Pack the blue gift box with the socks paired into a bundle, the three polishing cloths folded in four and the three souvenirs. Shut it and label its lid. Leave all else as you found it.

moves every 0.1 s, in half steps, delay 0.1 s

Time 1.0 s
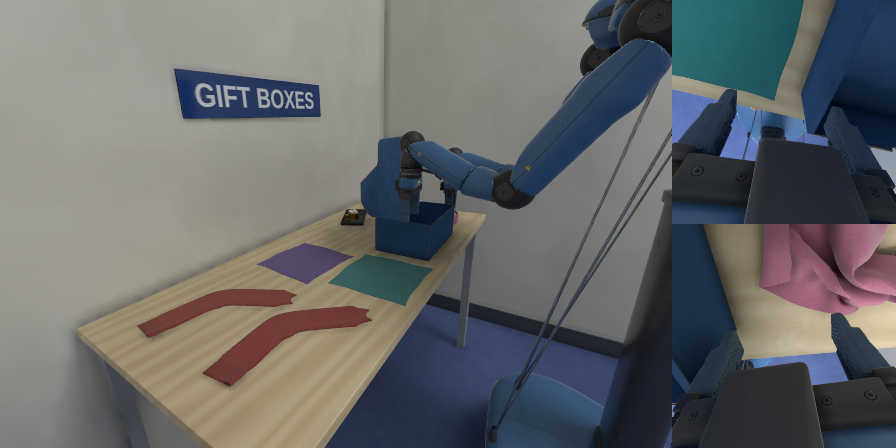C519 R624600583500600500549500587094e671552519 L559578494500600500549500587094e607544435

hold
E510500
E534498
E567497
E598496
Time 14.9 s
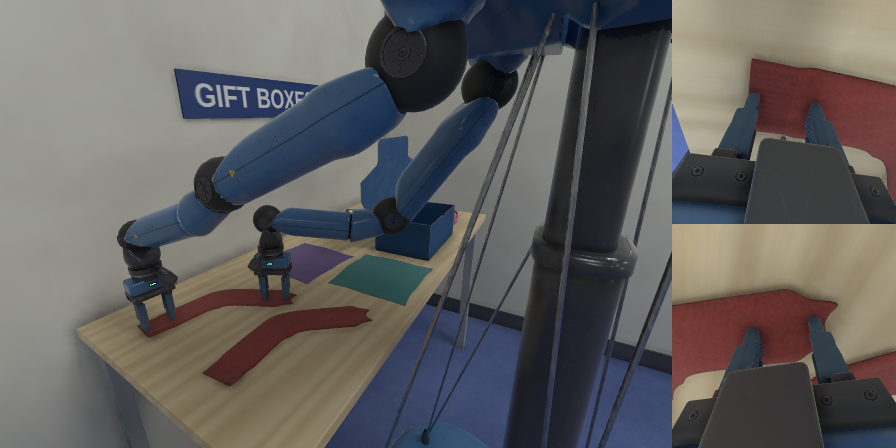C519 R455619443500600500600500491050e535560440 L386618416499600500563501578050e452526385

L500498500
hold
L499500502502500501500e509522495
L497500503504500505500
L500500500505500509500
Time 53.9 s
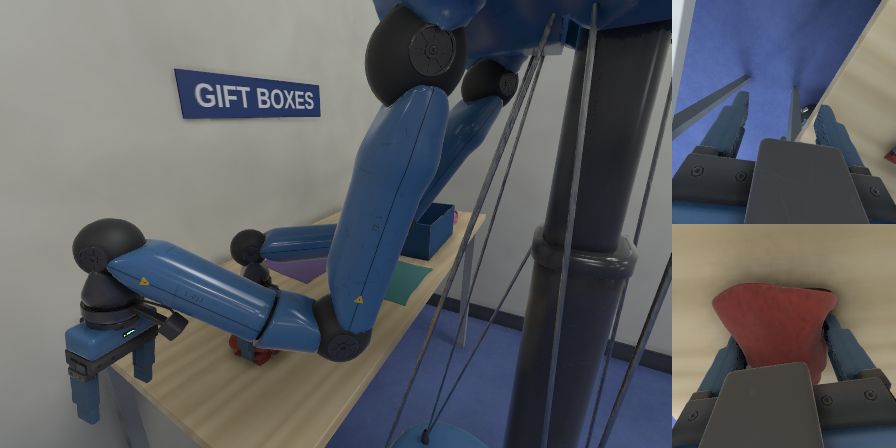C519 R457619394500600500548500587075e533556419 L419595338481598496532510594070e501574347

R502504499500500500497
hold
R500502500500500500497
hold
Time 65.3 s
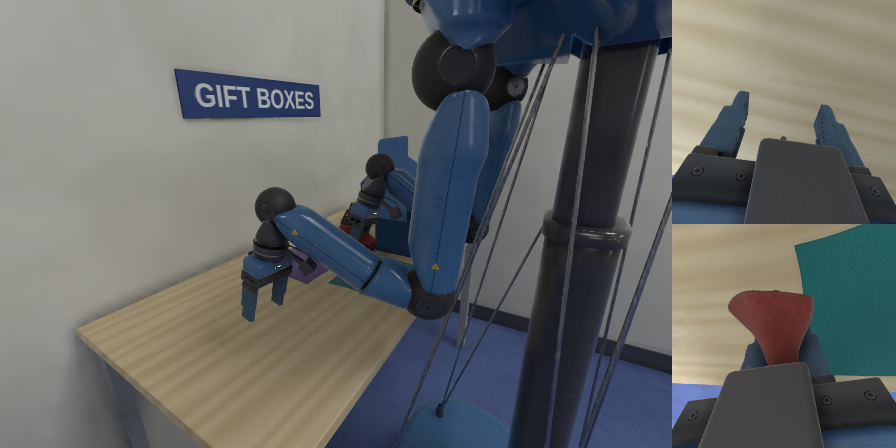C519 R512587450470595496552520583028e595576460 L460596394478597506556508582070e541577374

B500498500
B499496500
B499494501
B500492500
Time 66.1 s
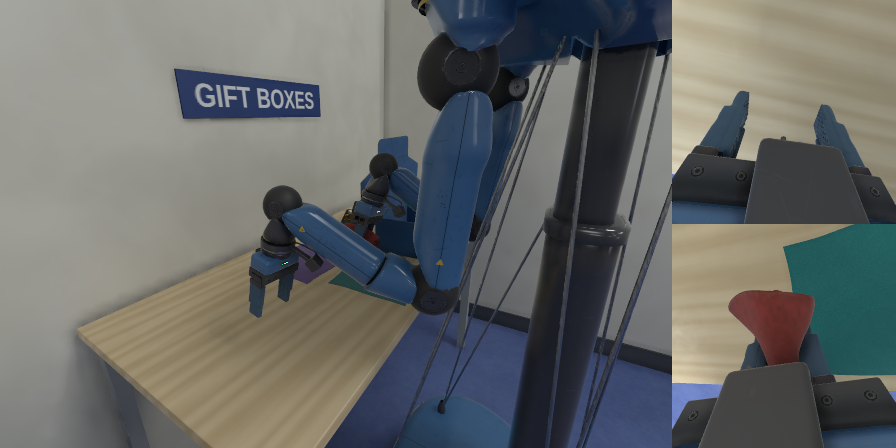C519 R515587454470595496552520583028e598576464 L463596397478597506556508582070e544577378

hold
hold
hold
hold
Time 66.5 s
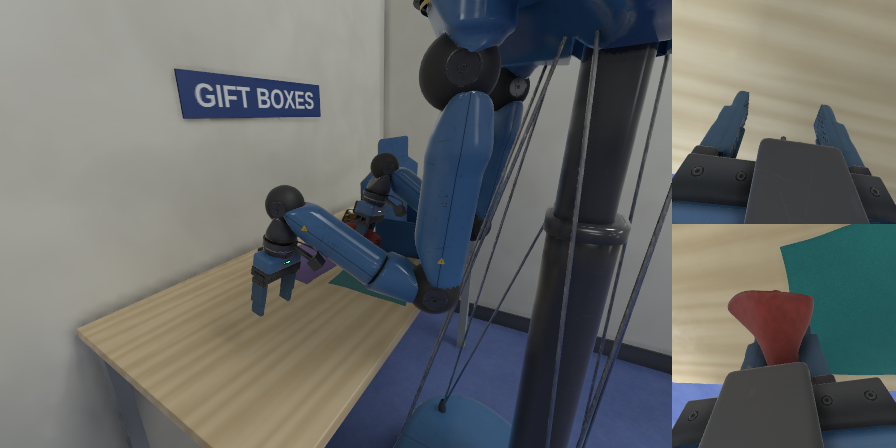C519 R515587455470595496552520583028e599576465 L463596398478597506556508582070e545577379

hold
R500496500 L500496500
R500486500e500486500 L500486500e500486500
R500472500e502472499 L500472500e502470499
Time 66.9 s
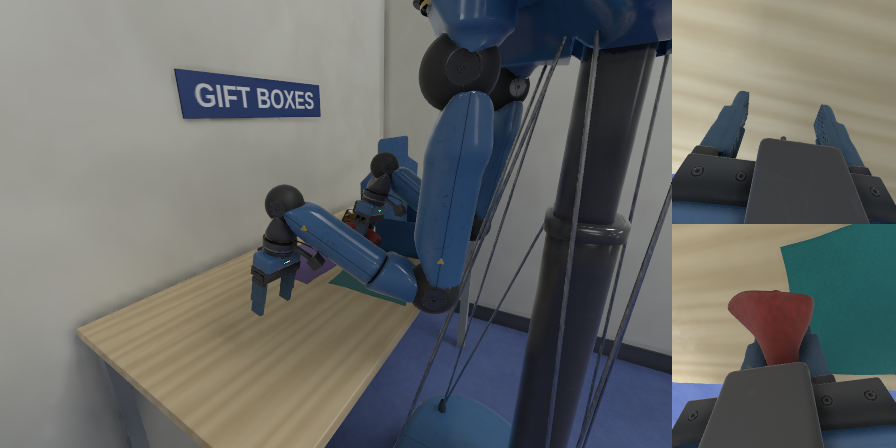C519 R515587455470595496552520583028e598576465 L463595398478597506556508582070e545577379

R500464500e502462499 L500464500e502462499
R502470499e502468499 L502470499e502468499
R502482499e502482499 L502482499e502482499
hold
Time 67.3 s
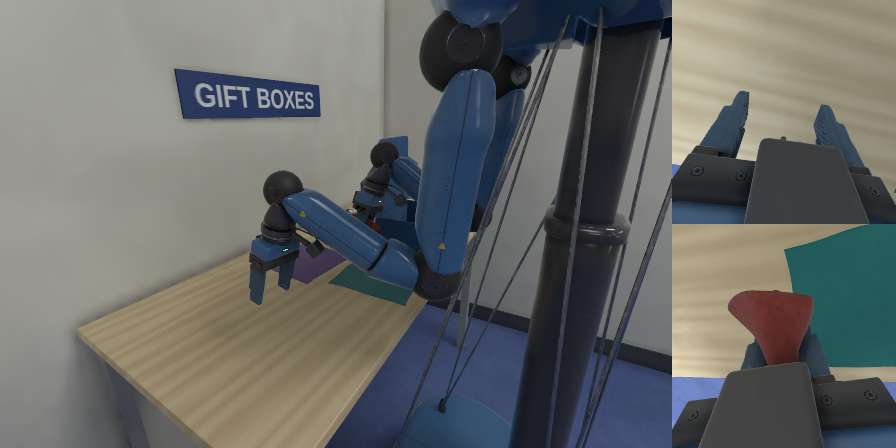C519 R515580455470595496552520583028e599569465 L463589398478597506556508582070e545570379

hold
hold
hold
hold
E496500
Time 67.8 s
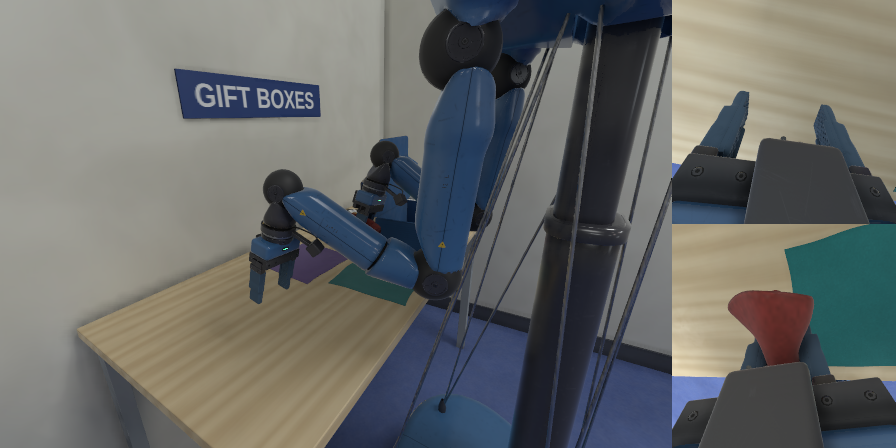C519 R515580455470595496552520583028e599569465 L463588398478597506556508582070e545570379

E476500
E446500
E416500
L500500500 E402500
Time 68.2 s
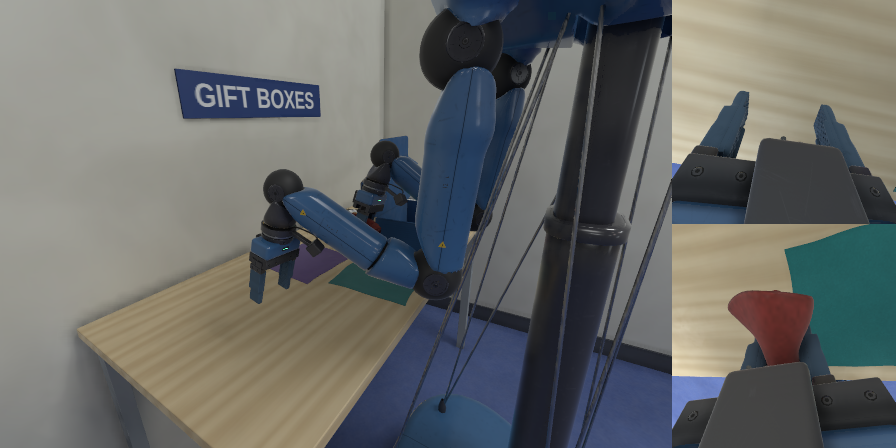C519 R515580455470595496552520583028e599569465 L463588398478597506556508582070e545569379

E409500
E436500
hold
hold
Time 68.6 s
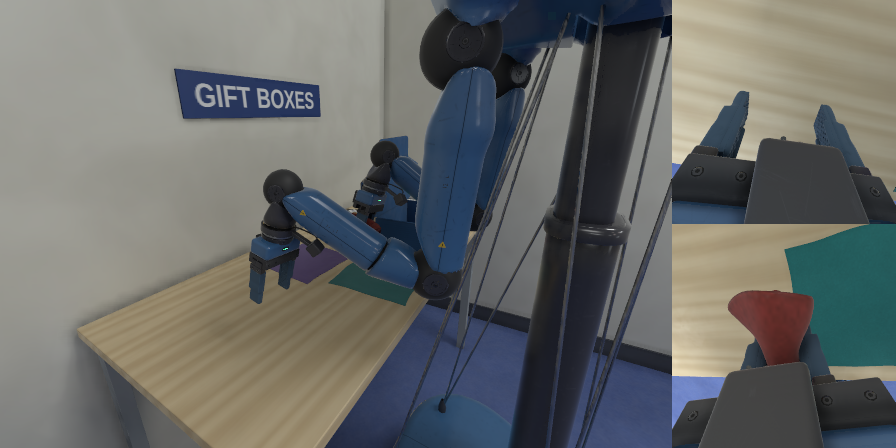C519 R515580455470595496552520583028e599569465 L463588398478597506556508582070e545569379

hold
hold
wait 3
R500494500 L500494500
R500482500e500482500 L500480500e500482500
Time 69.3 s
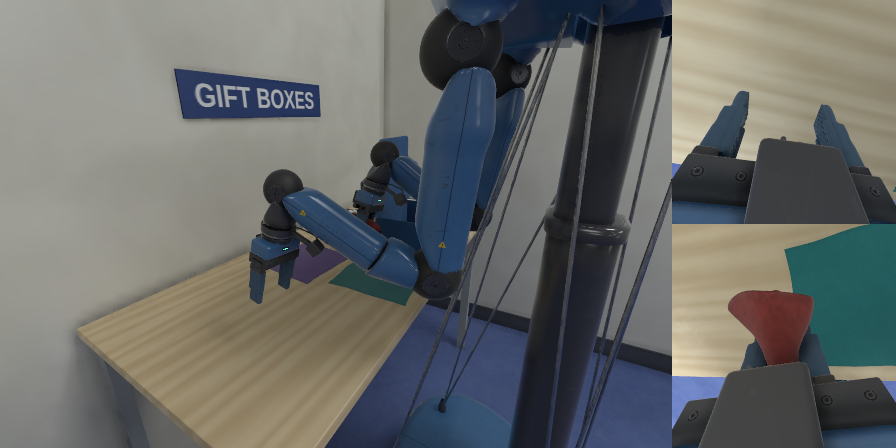C519 R515580455470595496552520583028e599569465 L463588398478597506556508582070e545569379

R500466500e500464500 L500466500e500464500
R500452500e497456500 L500454500e499456501
R500448500e493458499 L503448500e496458502
R500454500e497458500 L500452500e497460500
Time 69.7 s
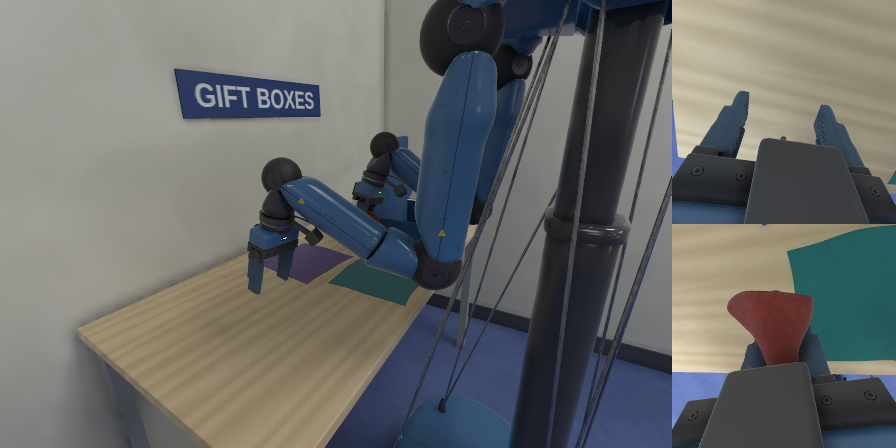C519 R515573455470595496552520583028e598563465 L463581398478597506556508582070e544563379

R500458500e500460500 L500460500e500460500
R500460500e500460500 L500462500e500460500
R500458500e500460500 L500460500e500460500
R501460499e503460500 L500460500e500460500
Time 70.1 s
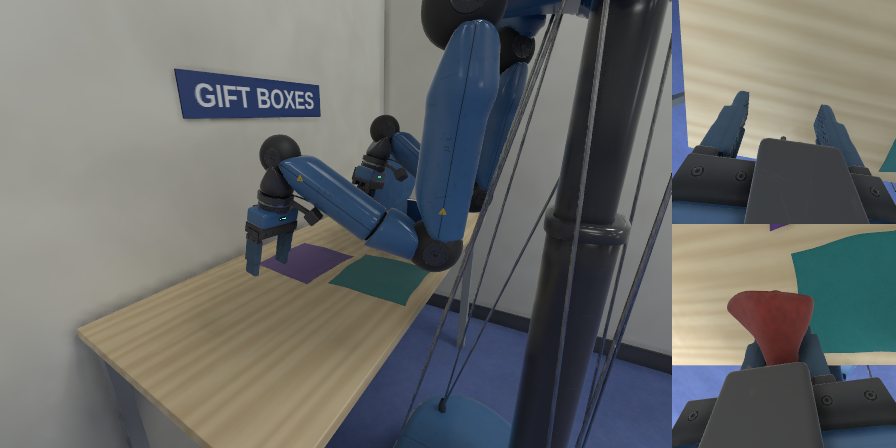C519 R515564455470595496552520583028e597554465 L463573398478597506556508582070e544554379

R501466499e506460500 L500466500e503460500
R500480500e510468501 L500478500e507466498
hold
hold
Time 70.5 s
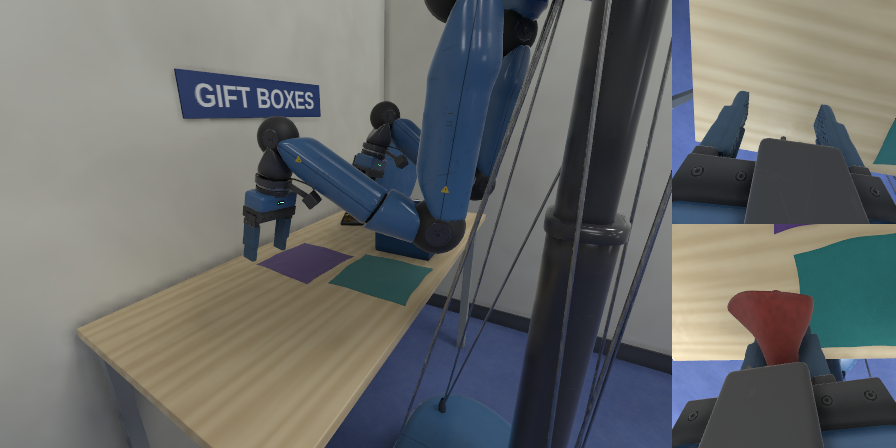C519 R515556455470595496552520583028e598545465 L463565398478597506556508582070e545546379

L500500500
hold
hold
hold
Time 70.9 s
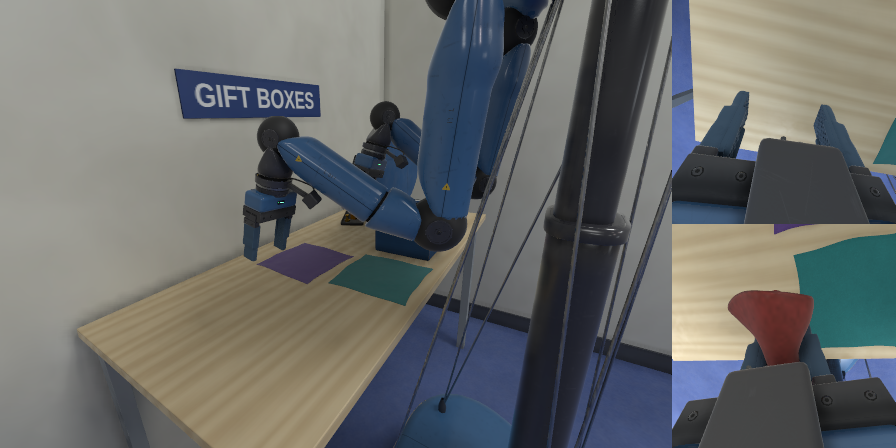C519 R515556455470595496552520583028e599545465 L463565398478597506556508582070e545546379

R516508521501500499500
R532518542504502496500
R541522553504502493500
R544524555504500493500
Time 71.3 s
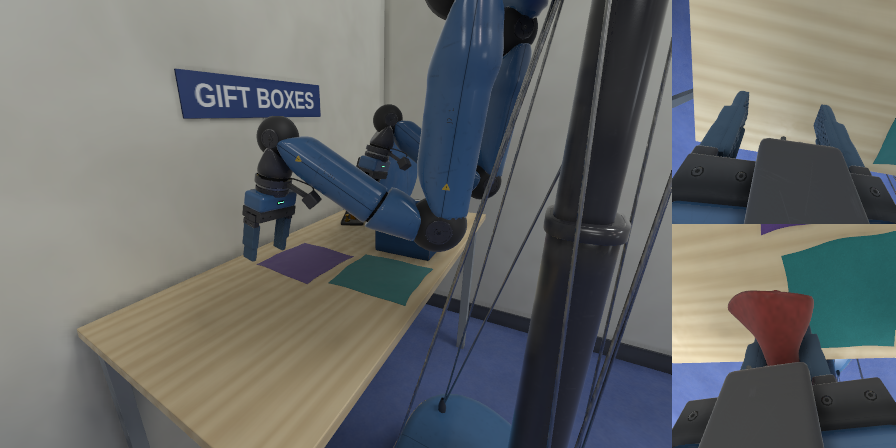C519 R519558459471596498552518583028e602545466 L463565398478597506556508582070e545546379

R544528558506500494500
R545528560506502494500
R547528564504502493500
R547528567506502494500
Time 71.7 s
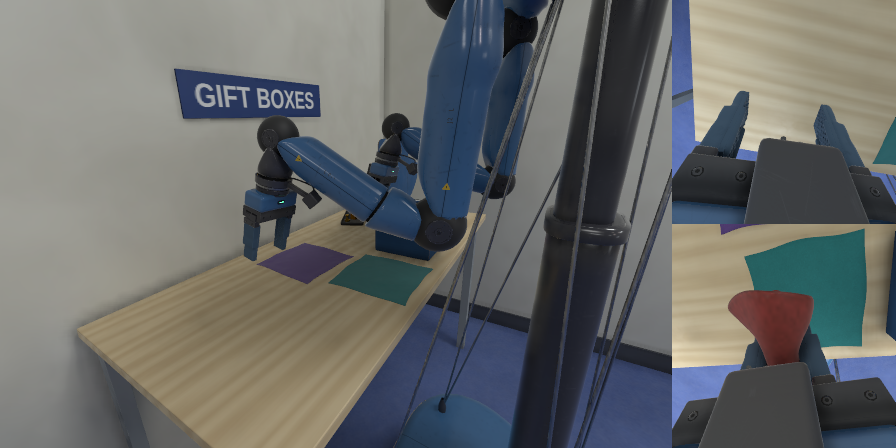C519 R530565474477597501554512583028e612546466 L463565398478597506556508582070e545546379

R548526568507502493500
R550524569507502493500
R547520572506502494500
R544514575506502494500
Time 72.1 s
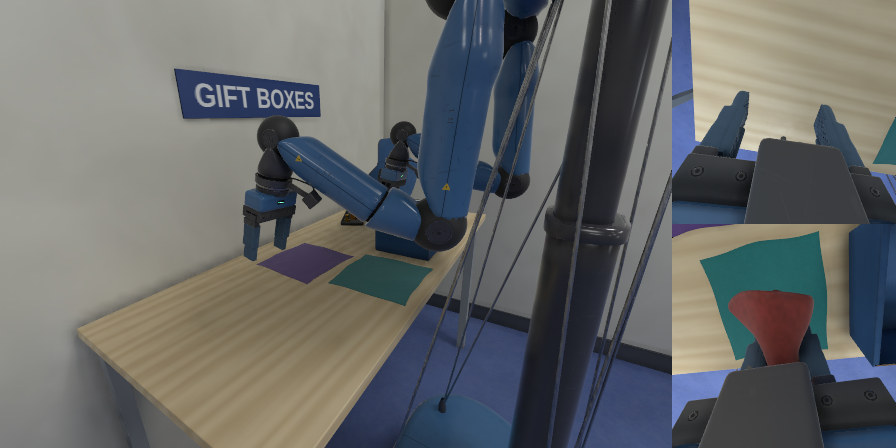C519 R541571489481598505555506583028e620545464 L463565398478597506556508582070e545546379

R544512578504500493500
R546510582504500493500
R550508589506502494497
R553506595504502496500
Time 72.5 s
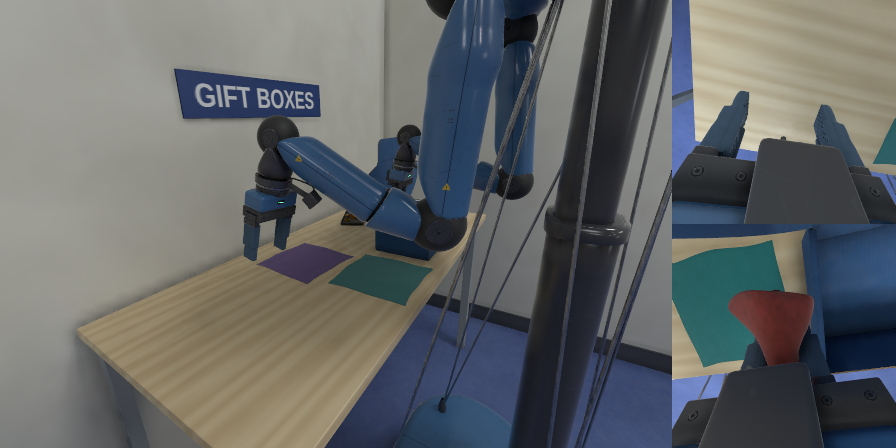C519 R551573506486599507555502583028e621545460 L463565398478597506556508582070e545546379

R553504598504500496500
R555504599506500494500
R553504601
R552504596503502494500
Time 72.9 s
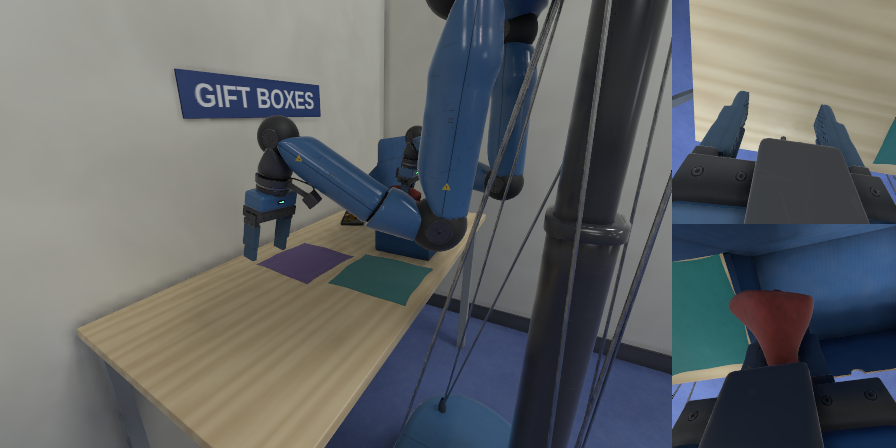C519 R563575527488599509556499583027e615546461 L463565398478597506556508582070e545546379

R549504591504502493500
R545504584506500494500
R539506573506500494500
R534506563
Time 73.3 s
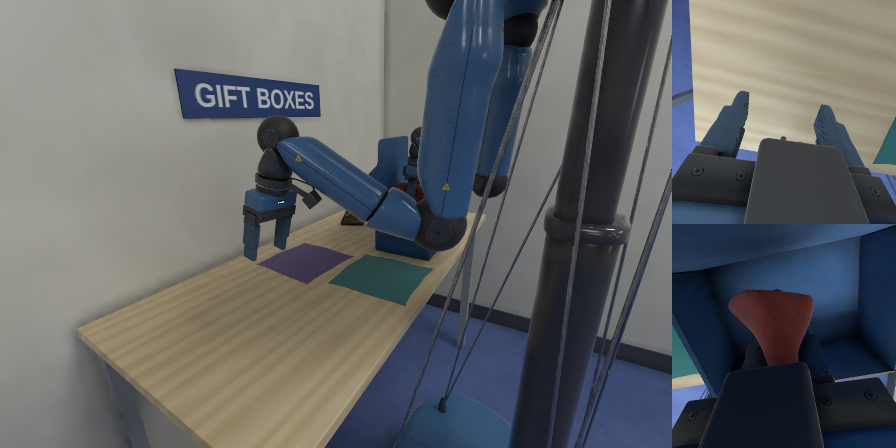C519 R572576544491599511556496583027e609546470 L463565398478597506556508582070e545546379

R527510553503500494500
R522516546501500493500
R518520539498502493500
R515520536500502494500
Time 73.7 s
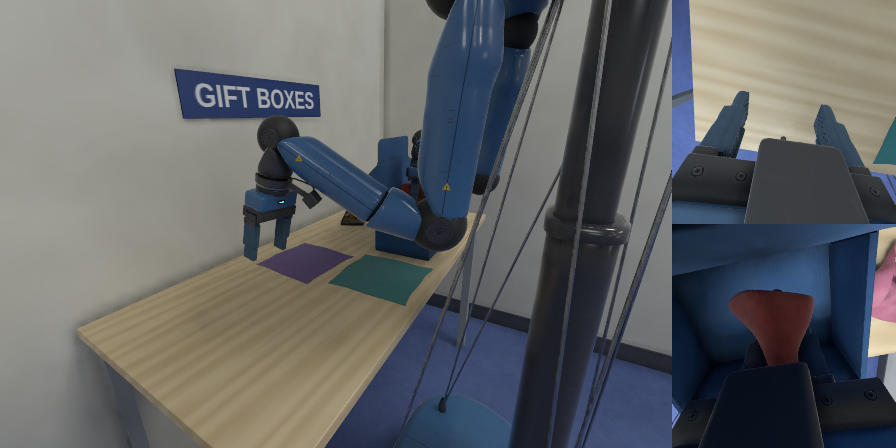C519 R579579557496599511556493583027e607545477 L463565398478597506556508582070e545546379

R511520529500500494500
R509516522500500494500
R506508511
hold
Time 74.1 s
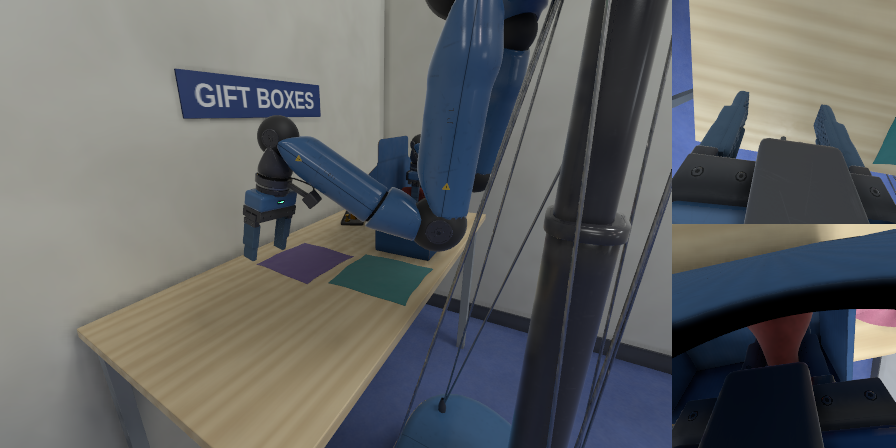C519 R582583563500599510556492583027e605544482 L463565398478597506556508582070e545546379

R500500500
hold
hold
R500498500
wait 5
R500520500500500500490
R501542501499500499490
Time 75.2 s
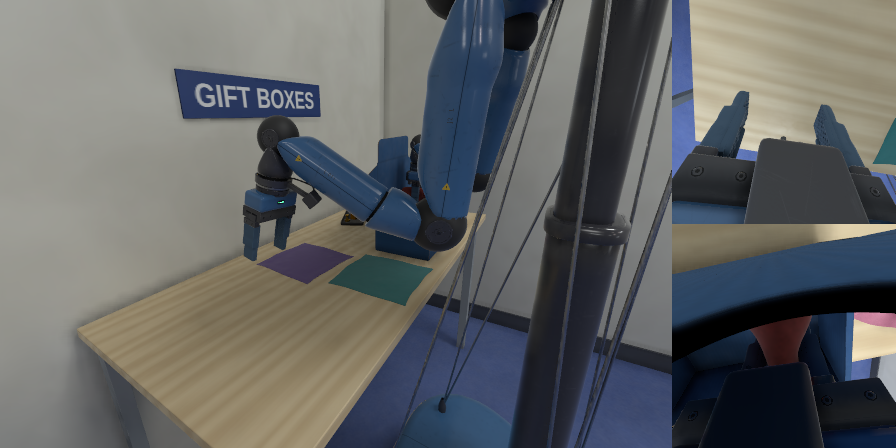C519 R582583563500599511556491583027e605544483 L463565398478597506556508582070e545546379

R501554501499500499490
R500558503
R500564500500500500490
R500566500499500501490
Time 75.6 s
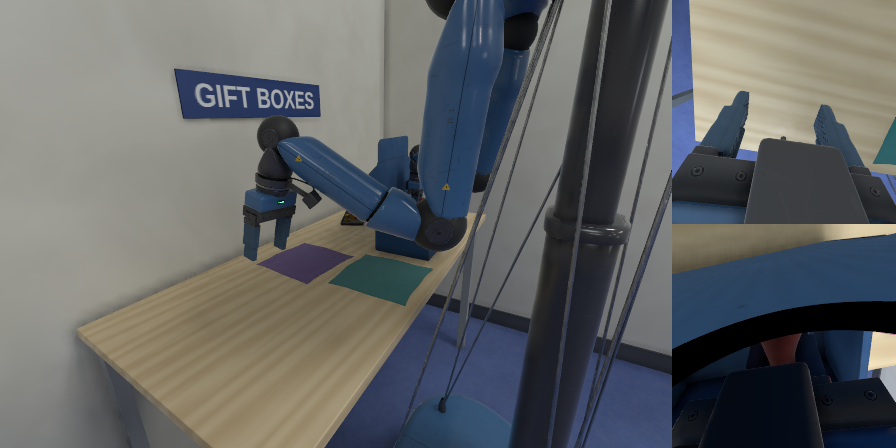C519 R582595563500600509555492583023e606544482 L463565398478597506556508582070e545546379

R501564501499500501490
R501560501
R501554501500502500490
R501546501499502499490
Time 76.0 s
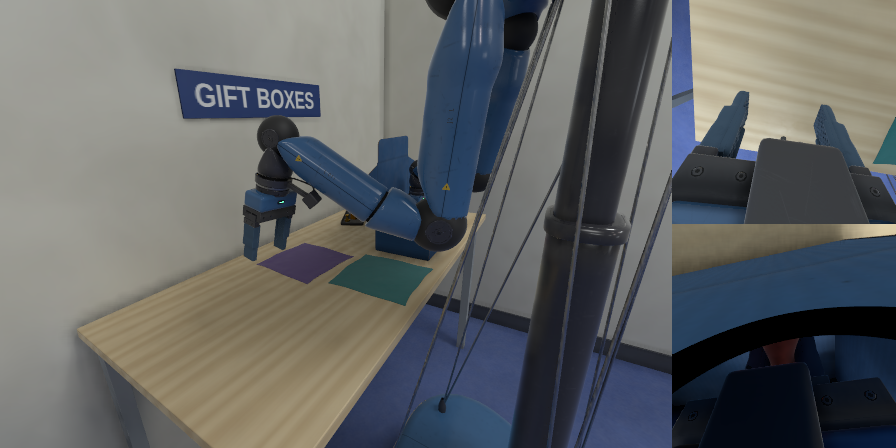C519 R582609563499600508555494583022e605544483 L463565398478597506556508582070e545546379

R500534500499500499490
R500522500500500500512
R500512500
R501506499500500500511
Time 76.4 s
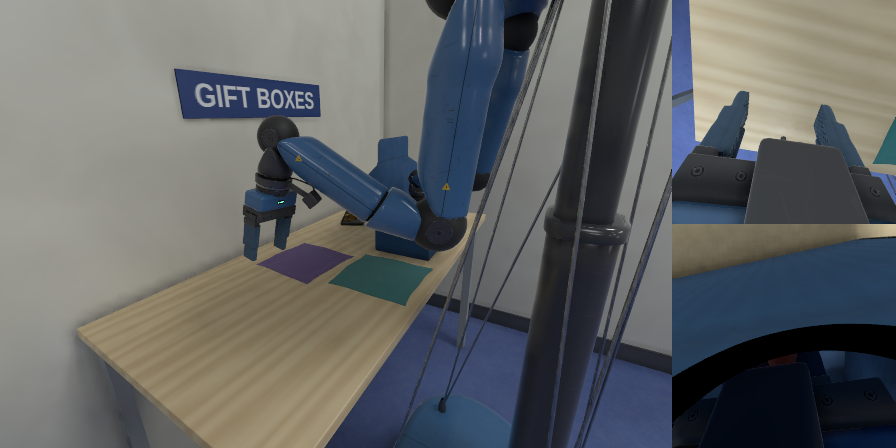C519 R582617564500600507556494583034e605544485 L463565398478597506556508582070e545546379

R500502500
R500502500500500500511
hold
R499500499500500500511
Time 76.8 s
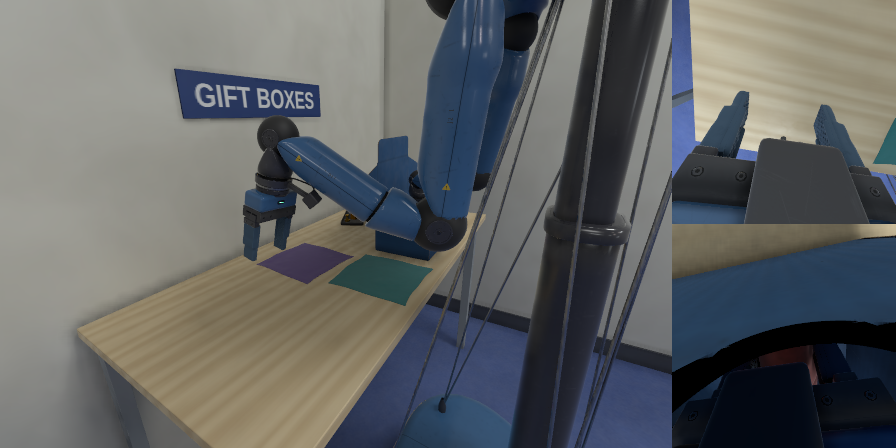C519 R582618564500600507556494583056e605544485 L463565398478597506556508582070e545546379

hold
R499500499500500500510
hold
R501500499500500500511
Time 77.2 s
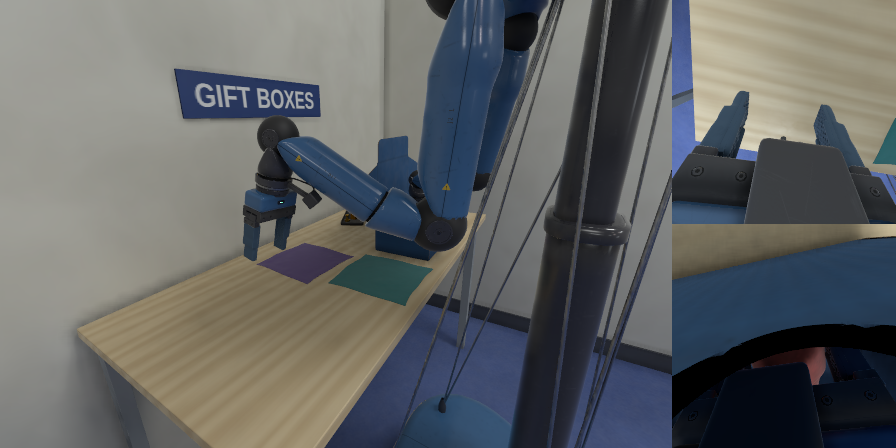C519 R582618564500600507556494583077e605544485 L463565398478597506556508582070e545546379

hold
R500496500
R500486500
R500474497
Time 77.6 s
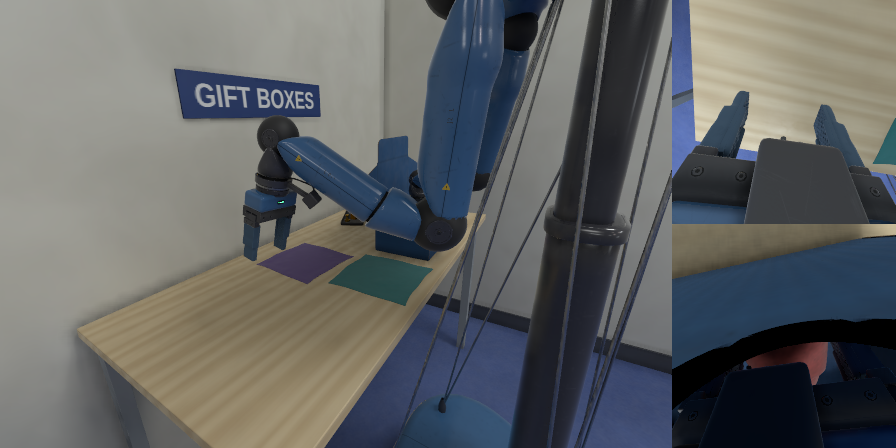C519 R582617563500600507556495583088e605544484 L463565398478597506556508582070e545546379

R500456497
R501442499
R501434499
R503434497
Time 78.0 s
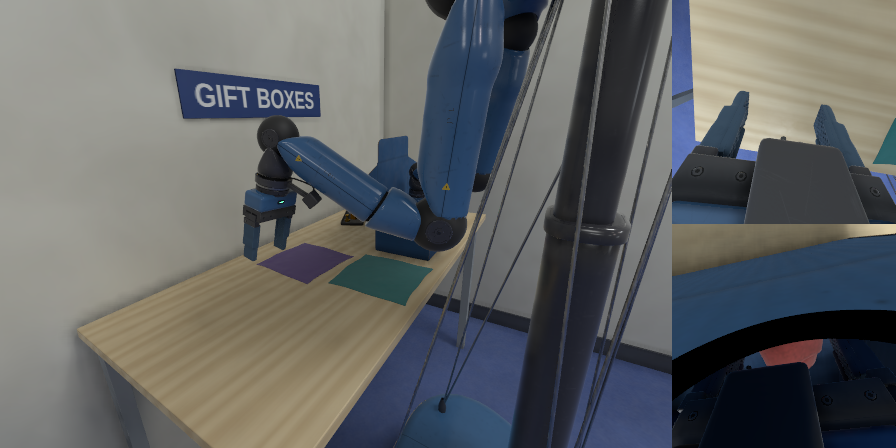C519 R582608563500600507556494583088e605544483 L463565398478597506556508582070e545546379

R501442499
R501456499
R500474500
hold
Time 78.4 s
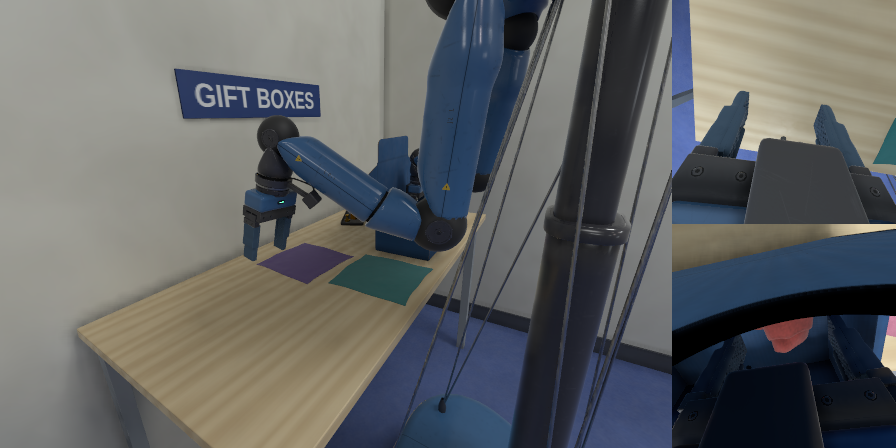C519 R582597563500600507556494583088e606544482 L463565398478597506556508582070e545546379

hold
hold
hold
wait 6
R500480489497508500497 L514508514499514499497
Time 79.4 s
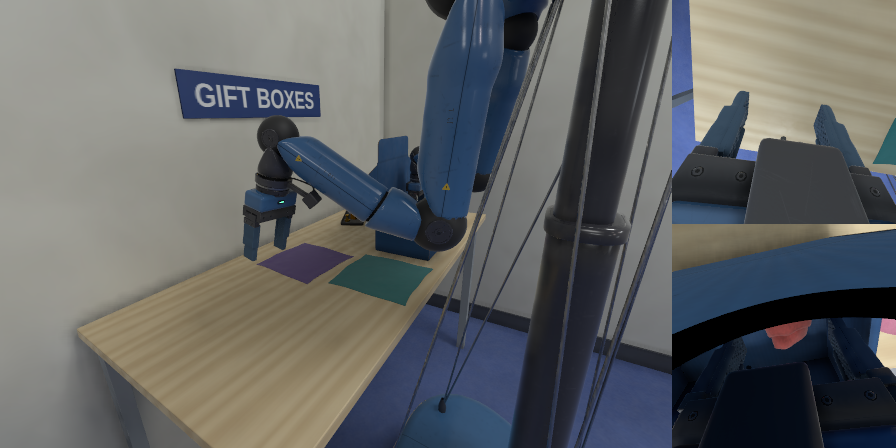C519 R582595563500600507556494583088e606544483 L463565398478597506556508582070e545546379

R500460480494518500500 L528516526496526499500
R499452475494520500500 L536518532496530499500
R499450472494520500495 L539518534497532497500
R498458470493520502500 L542520537497532497495
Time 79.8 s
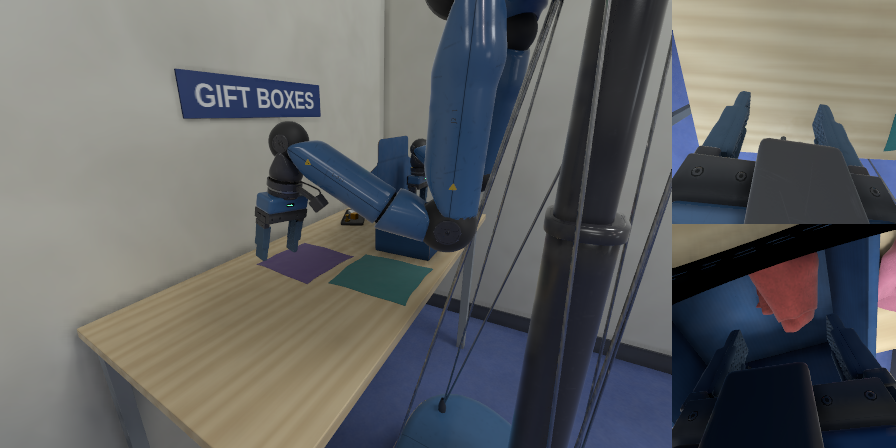C519 R582586558500600504565497576080e606544482 L469568404480598507571509570067e549546378

R495470468493520502496 L543520539497532497493
R488486461494526500500 L545520540497532497500
R483496454497532500496 L545522543497532497500
R477500445501534501500 L548524543497530497500
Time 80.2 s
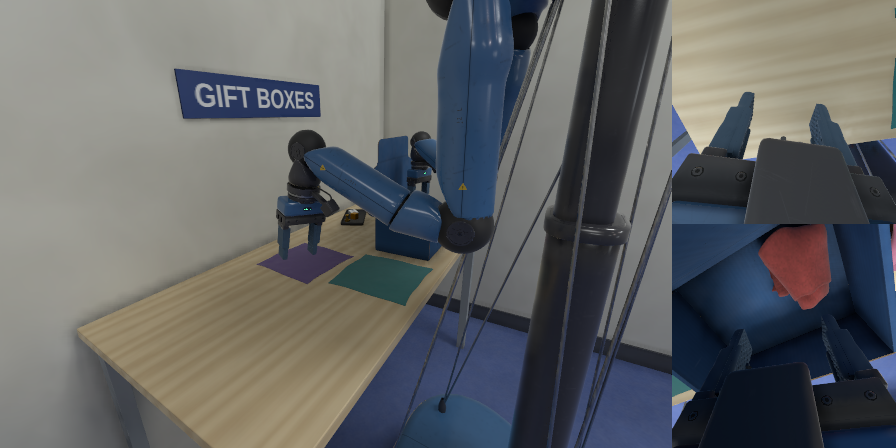C519 R581581552500600500576500565076e606545479 L478572411483598508584510553060e554546375

R473500436503536503495 L551524543496530496495
R468500426501536501500 L549524544497532497500
R464500422500534500496 L548524543497532497500
R461500419499534501500 L548524543497530497500
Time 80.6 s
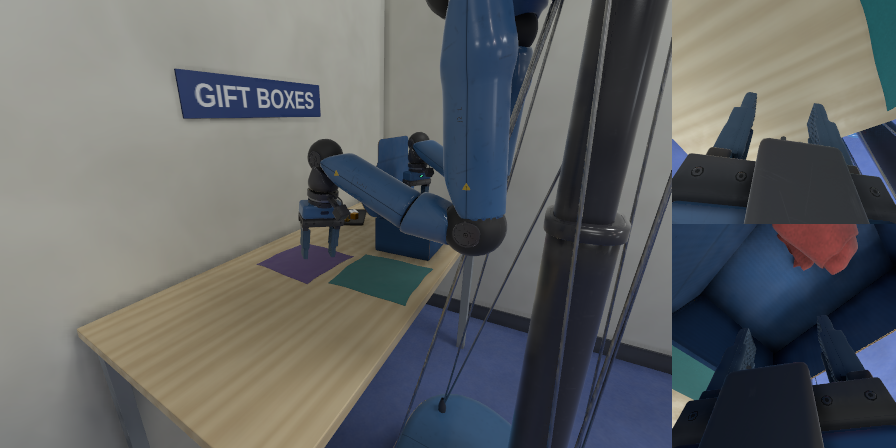C519 R574581536500600502592500539063e609546469 L490578422488599508595509528055e557545372

R461500416497536503496 L546526544497532497496
R461500416497536503500 L545526543497532497500
R461500419499534501496 L543526541497530497497
R463500426497534500500 L542528540496530496500
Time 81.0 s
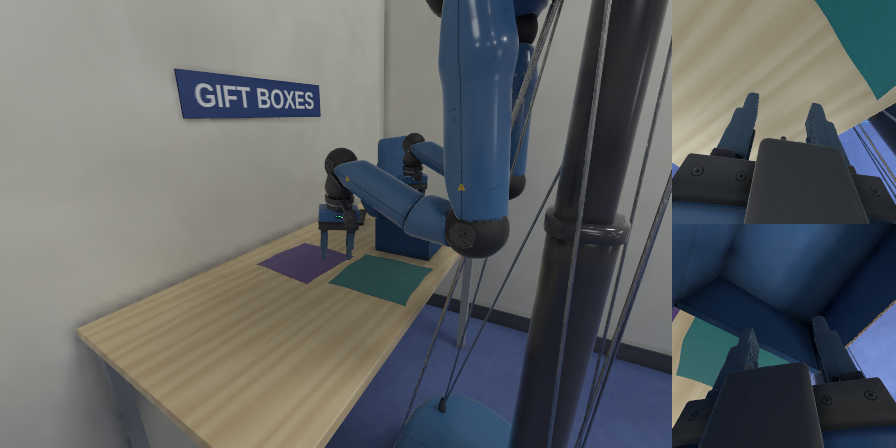C519 R565581517499600502599501513055e616545460 L500584431491599508600508505048e557545369

R466502432496534499495 L539528537496532496500
R470502441496534499500 L536528534497532497500
R472502451497534500500 L535528533497530497496
R475514460499534501500 L530530529497530497500
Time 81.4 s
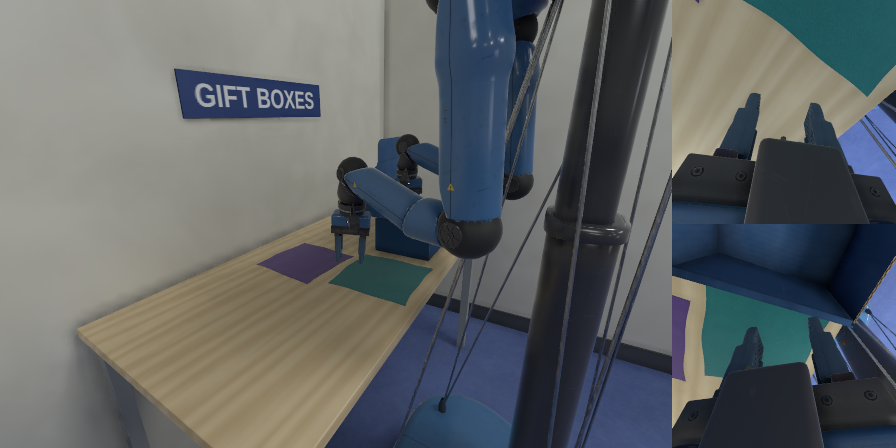C519 R558581503501600500599499487050e620545459 L509590439495600506598506480044e555545369

R477532467499530501496 L526530525497530497500
R474552472499528501500 L522532524497524497500
R474568478499528501500 L519538524497518497500
R478572485500528500500 L519542521497514497500
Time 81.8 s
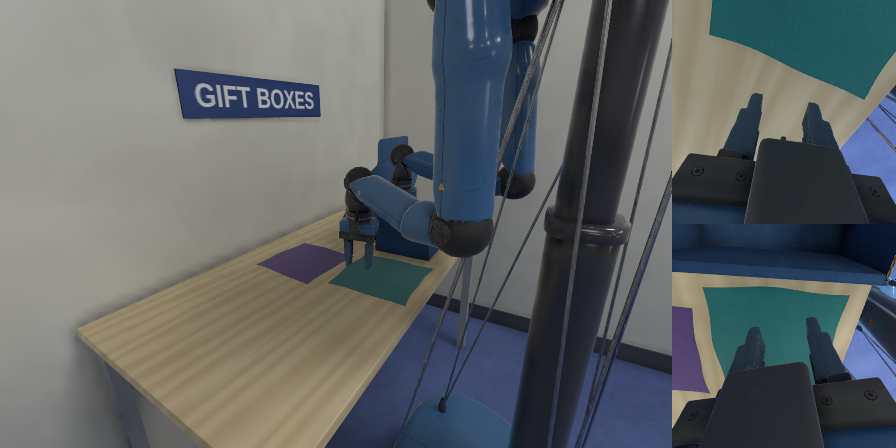C519 R552590496500600500593500464046e622545460 L514598445498600504592503461044e552545371

R483570492500528500500 L519544521499514499500
R490566499500520503500 L517544519499512499500
R497560503500510503500 L515542517499512499500
R500550506500506500500 L513536512497514497500
